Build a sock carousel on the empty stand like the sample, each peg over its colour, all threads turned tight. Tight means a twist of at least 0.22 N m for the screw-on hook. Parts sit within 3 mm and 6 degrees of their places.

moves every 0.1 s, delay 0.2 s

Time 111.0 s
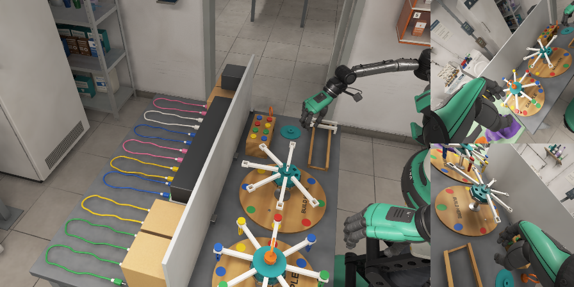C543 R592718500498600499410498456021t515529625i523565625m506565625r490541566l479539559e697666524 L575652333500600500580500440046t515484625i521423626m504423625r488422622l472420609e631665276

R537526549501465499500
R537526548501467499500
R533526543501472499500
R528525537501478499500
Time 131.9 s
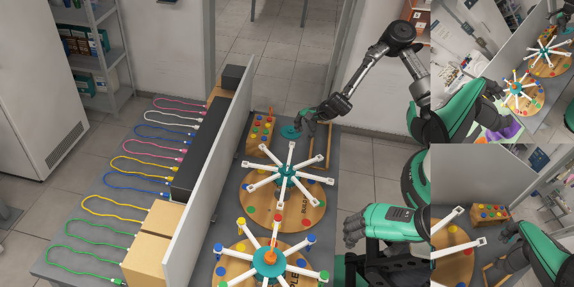C543 R581715487500600499449501586039t515520624i523574626m507574625r490540566l479540559e651637517 L575652334500600500580500439046t515484625i521423626m504423625r488422622l472420609e630665277

R502521549501465501500e562555509
R502526548501465500500e550541499
R502530547501465500500e537528496
R502532547501466501500e523517496
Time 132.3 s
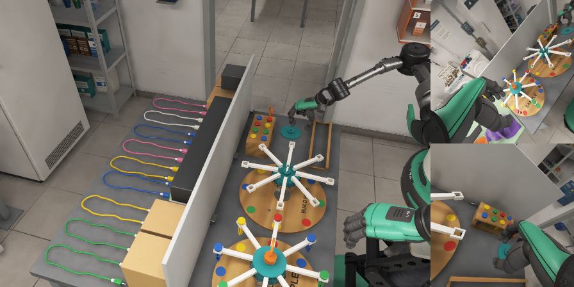C543 R581724509501600499411501545039t515520624i523574626m507574625r490540566l479540559e683666527 L575652334500600500580500439046t515484625i521423626m504423625r488422622l472420609e630666277

R501532548500468501500
R501532545500473501500
R500531540500478501500
R500528529501485501500e487499501
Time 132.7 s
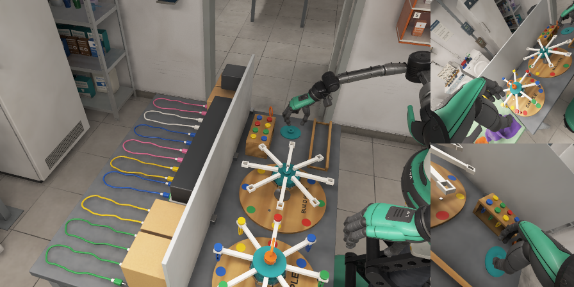C543 R582735525501600499400502506039t515520624i523574626m507574625r490540566l479540559e689670526 L575651333499600500580500440046t515484625i521423626m504423625r488422622l472420609e631665276

R500523517501492501500e490502501 Le500498499
R501514506e495503500
R500505501e498501500
hold
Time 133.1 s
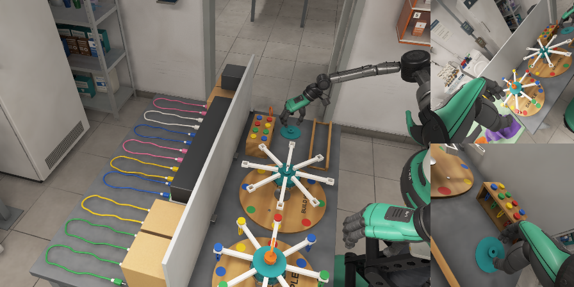C543 R582746535501600500401501487039t515520624i523574626m507574625r490540566l479540559e684669527 L575652334500600500580500440046t515484625i521423626m504423625r488422622l472420609e630665277

R500500500
hold
R501504500500499500500
R502510500
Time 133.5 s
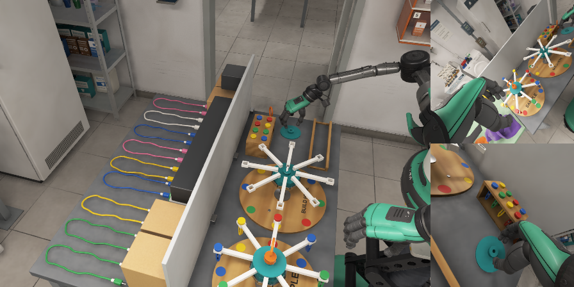C543 R582747535500600500401500487039t515520624i523574626m507574625r490540566l479540559e683670527 L575652333500600500580500440046t515484625i521423626m504423625r488422622l472420609e631665276

R502517500501499500500
R501521500
R500516500
hold
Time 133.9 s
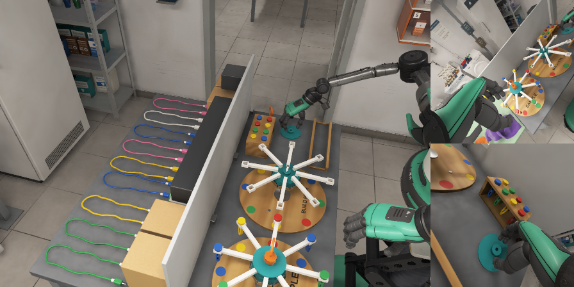C543 R583752535500600500401500486039t515520624i523574626m507574625r490540566l479540559e682670528 L575652333500600500580500440046t515484625i521423626m504423625r488422622l472420609e631665276

hold
Rt500502500i500497500m499498500
Rt500505500i500494500m499495500
R500500500
Rt500505500i500493500m500495500
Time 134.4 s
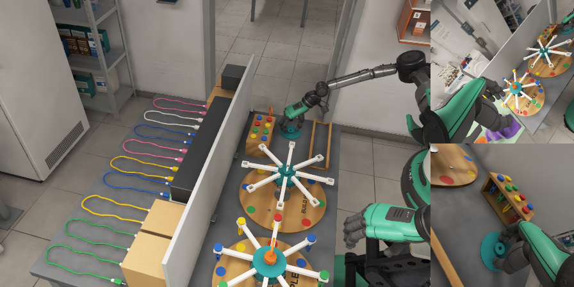C543 R582754535500600501401500486039t515520624i523573626m507573625r490540566l479540559e681670528 L575652333500600500580500440046t515484625i521423626m504423625r488422622l472420609e631665276

Rt500505500i500493500m500495500
Rt500505500i500493500m500495500
Rt500500499i500492499m500495500
Rt500499500i500492499m500495500
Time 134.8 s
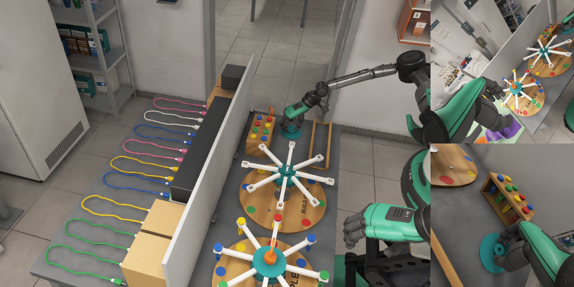C543 R582754535500600501401500486027t515525625i524567626m506567625r490540566l479540559e681670528 L575652333500600500580500440046t515484625i521423626m504423625r488422622l472420609e631665276

Ri500497499m500495500
Rm500495500
Rm500495500
Rm500497500
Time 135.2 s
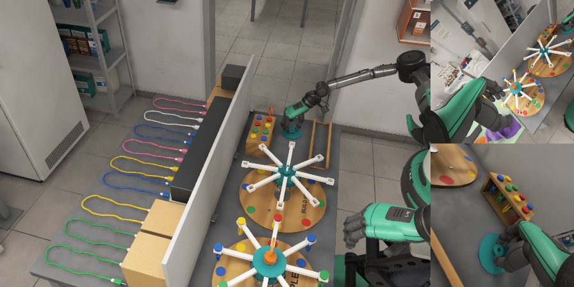C543 R582754535500600501401500486022t514523625i524561626m506561625r490540566l479540559e681670528 L575652333500600500580500440046t515484625i521423626m504423625r488422622l472420609e631665276

Rt501510498i499496499m500497498r500500499
Rt502518496i499492498m500495497r500500497l500500498
R500499500t502524493i498489496m500492495
R500491500m500491495r500500497l501500497
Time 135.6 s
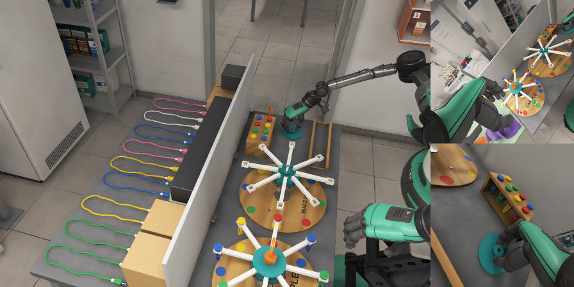C543 R582754535500600501401500486021t515524625i524561625m506558626r490540566l479540559e681670528 L575652333500600500580500440046t515484625i521423626m504423625r488422622l472420609e631665276

R500479500i498488496m499490495r500500497
R500465500r500500497l501501498
R501455499r500500497l500500498
R499447493
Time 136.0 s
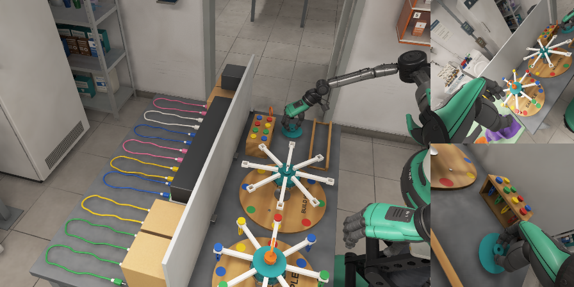C543 R582751535500600501401500486018t514526624i524560625m507558625r490540562l479540556e683670528 L575652334500600500580500440046t515484625i521423626m504423625r488422622l472420609e631665276

R497444484r500501497l500500498
R492452470
R488463456
R486474446t503521494m500490496r500501498l500501498
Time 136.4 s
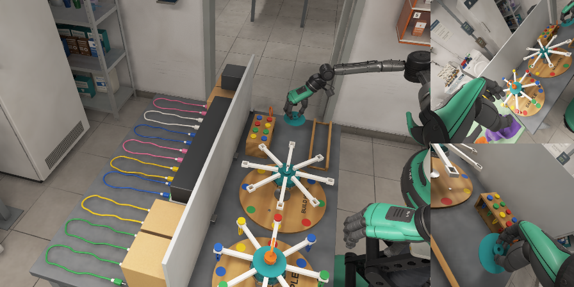C543 R582730532500600501401500486018t514527624i525561626m506558625r490540559l479540554e688670527 L575651334500600500580500440046t515484625i521423626m504423625r488422622l472420609e631665276

R485480441
R485484440499500500500
R485485440i497488496r499502499l500501499e474487503
R485487440e469484501
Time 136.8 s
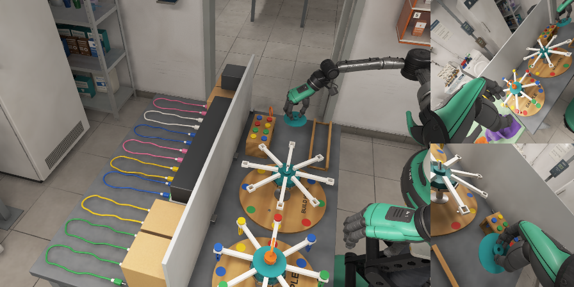C543 R577718512500600501401500486018t514526624i525560626m506558625r490541557l478541551e684667527 L575652334500600500580500440046t515484625i521423626m504423625r488422622l472420609e631665276

R485488439e464481499 Le499501500
R486490439e459481496
R485490439
R484490439
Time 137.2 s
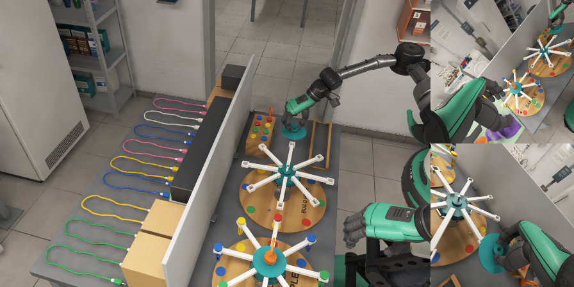C543 R571712487500600501401500486018t515526624i524561626m506558625r490543556l478542551e671661528 L575652334500600500580500439046t515484625i521423626m504423625r488422622l472420609e631665276

R485492439
R487494444e454482481
R489497451e460485480
R491502465e471490484
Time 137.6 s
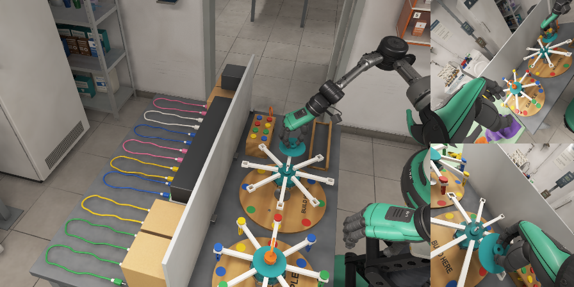C543 R565708462500600501401501486018t515526624i524561626m506558625r490543556l478542551e652654523 L575652334500600500580500440046t515484625i521423626m504423625r488422622l472420609e631665276

R494507477
R497507489
hold
hold
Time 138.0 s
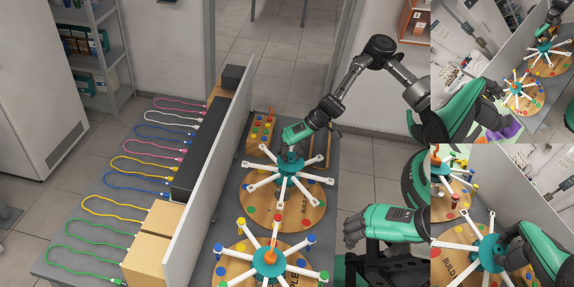C543 R561709446500600501401500486018t515526624i524561626m506558625r490543556l478542551e638649516 L575652333500600500580500440046t515484625i521423626m504423625r488422622l472420609e631665276

hold
hold
R499500501499500500500
R498502503498500501500
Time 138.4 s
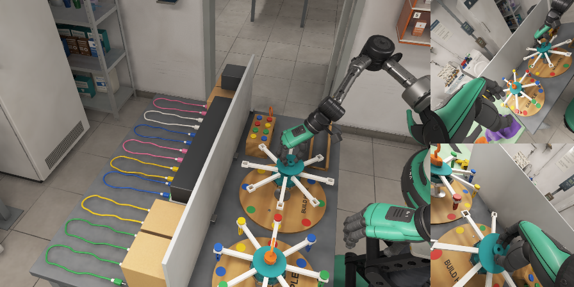C543 R561710445500600501401500486018t515526624i524561626m506558625r490543556l478542551e637649516 L575652334500600500580500440046t515484625i521423626m504423625r488422622l472420609e631665276

R497503505498500501500
R498503505
R499504503499500500500
R499505501
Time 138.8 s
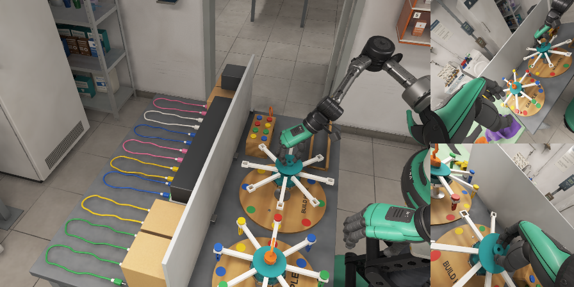C543 R560711446499600498401499486018t515526624i524561626m506558625r490543556l478542551e638650516 L575652334500600500580500440046t515484625i521423626m504423625r488422622l472420609e631665276

R500506500
R500505500
R500506500
R500506500
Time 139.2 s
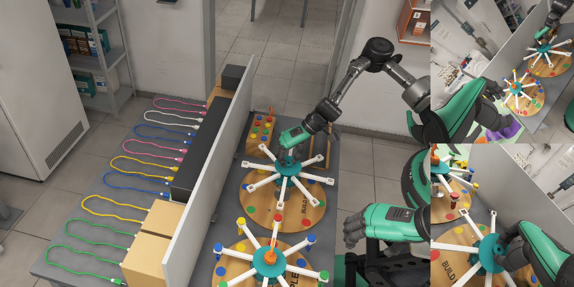C543 R559713446499600498401499486018t515526624i524561626m506558625r490543556l478542551e638652517 L575652333500600500580500440046t515484625i521423626m504423625r488422622l472420609e631665276

R500506500
R500506500
R500506500
R500505500
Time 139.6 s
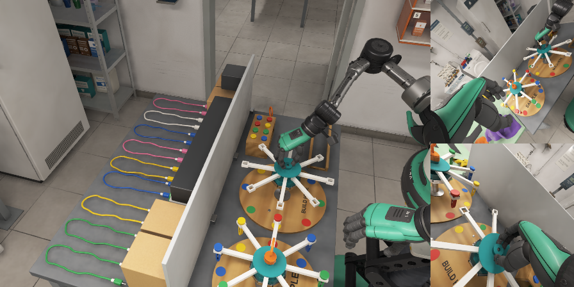C543 R559716446499600498401499486018t515526624i524561626m506558625r490543556l478542551e638653517 L575652334500600500580500440046t515484625i521423626m504423625r488422622l472420609e631665276

R500505500
R501504500
hold
R500501500
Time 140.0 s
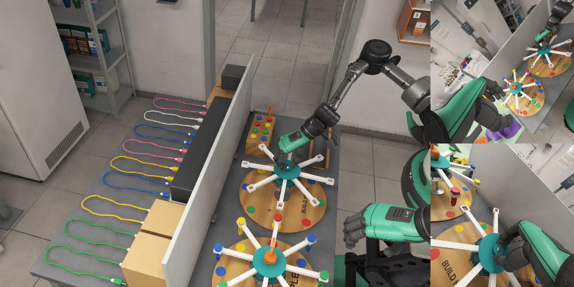C543 R559718446499600498401499486018t515526624i524561626m506558625r490543556l478542551e637654517 L575652333500600500580500440046t515484625i521423626m504423625r488422622l472420609e631665276

R500501500
Rt501521494
hold
R500500500t500511498i499493498m500495498
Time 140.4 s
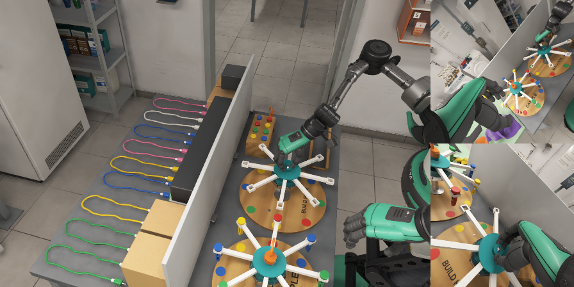C543 R559718446499600498401499486018t515526624i524561626m506558625r490543556l478542551e637654517 L575652333500600500580500439046t515484625i521423626m504423625r488422622l472420609e631665276

R500498500t501500500i500500501m500499500
R500497500t500499500i500501500m500501500
Rt500499500i500502500m500502500
R500495500t500499499i500502499m500502499
R500489500t500498500i500503500m500503500
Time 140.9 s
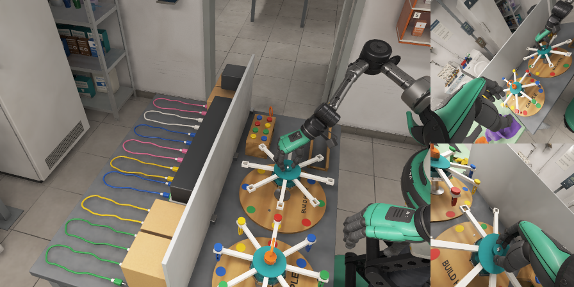C543 R559718446499600498401499486021t515524625i524562627m506559626r490543556l478542551e637654517 L575652333500600500580500440046t515484625i521423626m504423625r488422622l472420609e631665276

R500481500t500494500i500509500m500512500r500499504l500499503
R501474500t500493500i500511500m500514500e504489499
R501476500t500497500m500510500r500498507l501498506e504489499
Rl500499503e502493499
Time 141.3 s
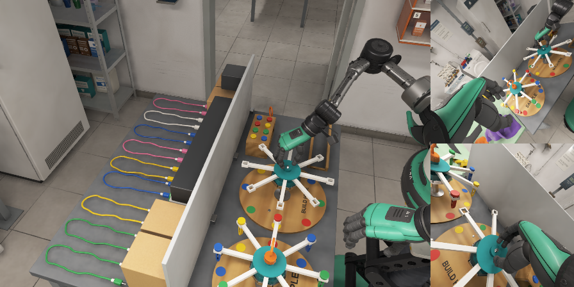C543 R559714446499600498401499486028t514522625i524566626m506564626r490543557l478542551e638653517 L575652334500600500580500440046t515484625i521423626m504423625r488422622l472420609e631665276

Rt501502500m500501500r500501503l500500503
R500500500r500500502l500500502
Rr500500502
Rt500499500i500501500
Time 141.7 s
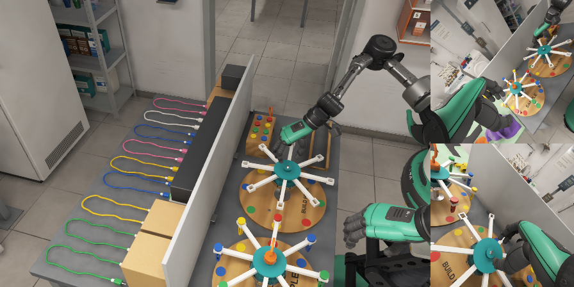C543 R560708446499600498401499486040t515519624i524574626m506574626r490541563l478540556e639649517 L575651333500600500580500439046t515484625i521423626m504423625r488422622l472420609e631665276

Rt500492501i499509501m500505500r500500503l501500501
Rt500481501i498520501m499516501r499501527l502497514
Rt500474499i498523499m498523501r497526552l500507538
Rt500476497i498521497m498524500r495559551l495539548
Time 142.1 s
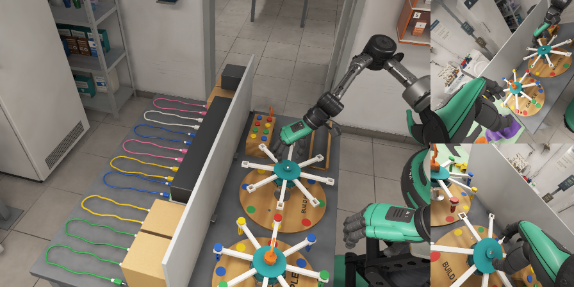C543 R559708446499600498401499486048t515515625i524580627m506577626r490541567l478540559e639649517 L575652333500600500580500440046t515484625i521423626m504423625r488422622l472420609e631665276

Rm499518499r499559528l492561531
Rr500540505l494552507
Rt500498500r501517498l499526495
Ri500501500l500511495
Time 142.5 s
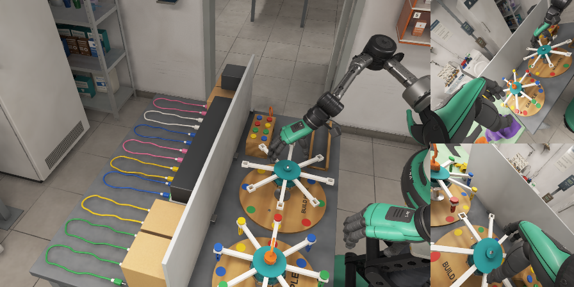C543 R560708446499600498401499486096t515489623i521605624m504605626r487596623l473585610e639649517 L575652334500600500580500440046t515484625i521423626m504423625r488422622l472420609e631665276

Rr500503499l500507497
hold
R500500501t500502501i500498501m500498500r500498500l500499501
R500498508t500507501i500493501m500492499r500493500l500494503
R500495518t500512501i500489501m500488499r500488500l500490505
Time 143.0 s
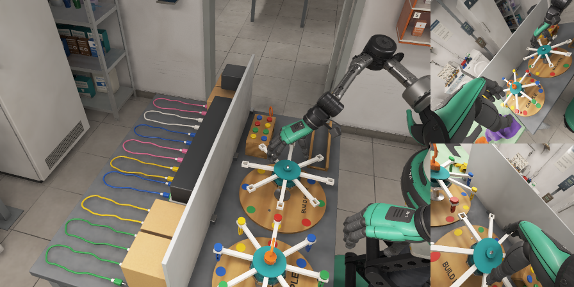C543 R560708446499600498401499486096t515488623i521606624m504607626r487607621l472603603e639649517 L575652334500600500580500440046t515484625i521423626m504423625r488422622l472420609e631665276

R500497532500499500500t500514501i500487500m500489500r500488500l500493504
R501503544i500488500m500488501r500488500l500493503
R502508555i500488500m500487500r500488500l500490502
R502510561500499500500i500494500m500488500r500489500l500495501e536513514
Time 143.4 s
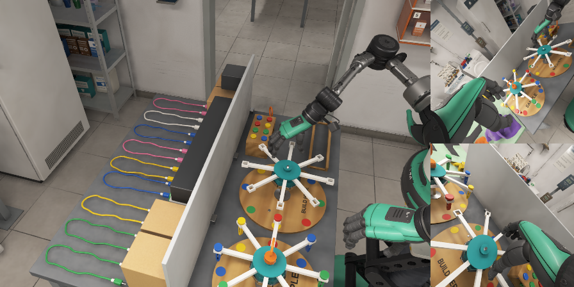C543 R559706453499600498401499486082t515498624i521594625m504595625r487595621l472594607e644651520 L575652333500600500580500439046t515484625i521423626m504423625r488422622l472420609e631665276

R501511563501498500500t500501498i500495500m499495500r500495500l500496500
R501510563t500507499i500496500m499497500r500497500l500497500
R501511563501499500500t500501500i500498500m500499500l500497500
R501512563501498500500t500507500i500494500m500496499
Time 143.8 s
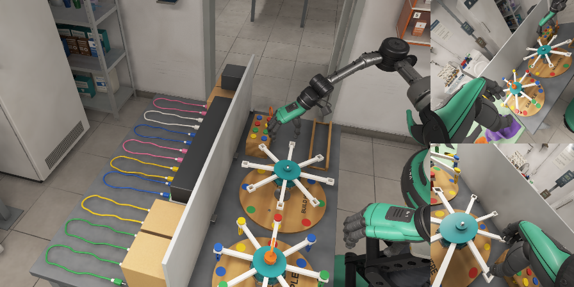C543 R560710477499600498401499484063t515504625i521584625m504582625r487582621l472586609e658657525 L575652334500600500580500440046t515484625i521423626m504423625r488422622l472420609e631665276

R502513562t500503500i500499500m500499500
R502514562501498500500t500505500
R501515562e504502502
R501516562501498500500e498501500
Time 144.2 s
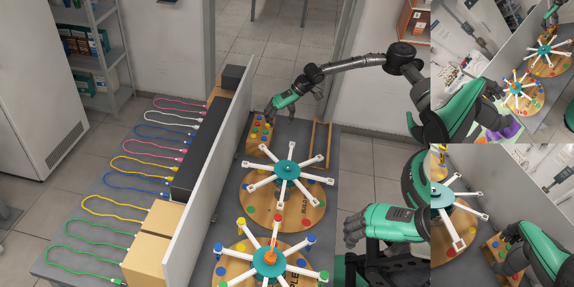C543 R560715503500600498402499482053t515511625i521578625m504579625r487581621l472583609e667662527 L575652334500600500580500440046t515484625i521423626m504423625r488422622l472420609e631665276

R501515562e493503500
R502516561501499499500e489507499
R501515556501499500500
R501515548501499500500
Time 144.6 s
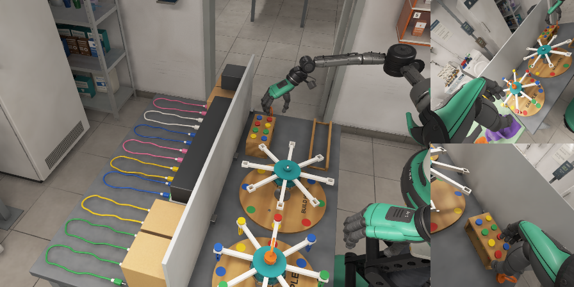C543 R560722529500600499402500479052t515513625i521580625m504580625r487581621l472583609e667664528 L575652333500600500580500440046t515484625i521423626m504423625r488422622l472420609e630666277

R501515536
R501514524
R500509512
hold
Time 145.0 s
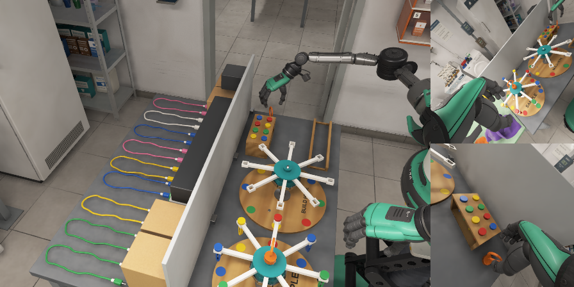C543 R561729550501600499402500478052t515513625i521580625m504580625r487581621l472583609e659668527 L575652334500600500580500440046t515484625i521423626m504423625r488422622l472420609e631665276

hold
hold
R501510502501499500500
R501521503
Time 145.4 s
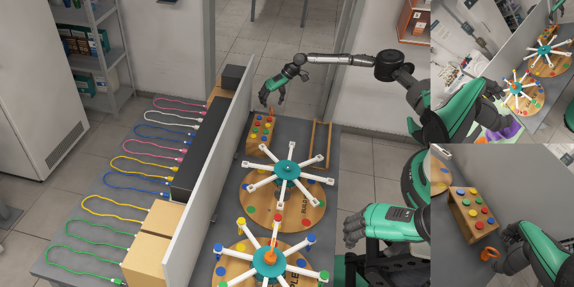C543 R561731552500600499402500478052t515513625i521580625m504580625r487581621l472583609e659668527 L575652334500600500580500440046t515484625i521423626m504423625r488422622l472420609e631665276

R501531502
R500534501500500501500
R500536500e491511498
R500534500
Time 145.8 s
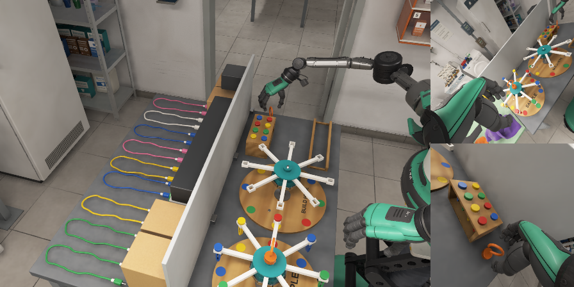C543 R561738553501600500403501477052t515513625i521580625m504580625r487581621l472583609e657671526 L575652334500600500580500439046t515484625i521423626m504423625r488422622l472420609e631665276

R500527500
R500520500
R500510500
R500503500
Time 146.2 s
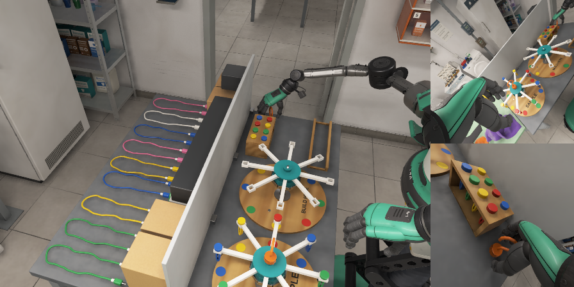C543 R561752553500600500403500477052t515513625i521580625m504580625r487581621l472583609e654676525 L575652334500600500580500440046t515484625i521423626m504423625r488422622l472420609e631665276

hold
hold
Rt500502500i500497500m500497500r500497500l500498500
Rt500505500i500495500m500495500r500495500l500496500
Ri500495500m500495500r500495500l500496500
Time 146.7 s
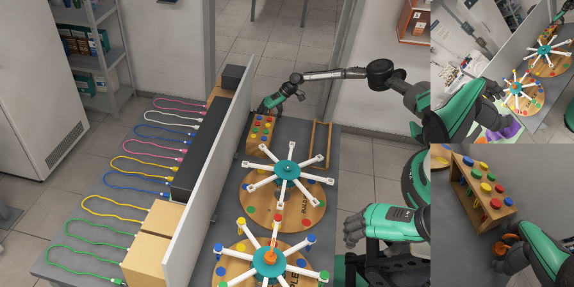C543 R561755553500600500403500477051t515513625i521579625m504579625r487581621l472582609e653677525 L575652334500600500580500440046t515484625i521423626m504423625r488422622l472420609e631665276

Rt500504500i500495500m500495500r500495500l500496500
Rt500504500i500495500m500495500r500495500l500496500
Rt500504500i500495500m500495500r500495500l500496500
Rt500505500i500495500m500495500r500495500l500496500
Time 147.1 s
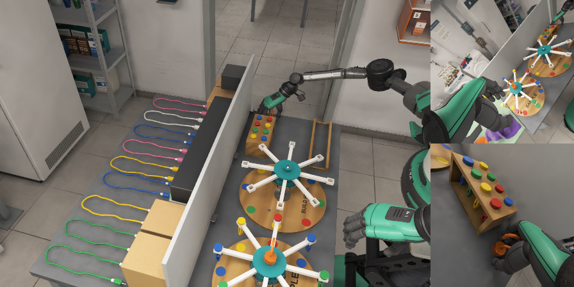C543 R561755553500600500403500477040t515518625i521573625m504574625r487575622l472578609e653677525 L575652334500600500580500440046t515484625i521423626m504423625r488422622l472420609e631665276

Rt500505500i500495500m500495500r500495500l500495500
Rt500505500i500495500m500495500r500495500l500495500
Rt500505500i500495500m500495500r500495500l500495500
Rt500500499i500500499m500495500r500495500l500495500
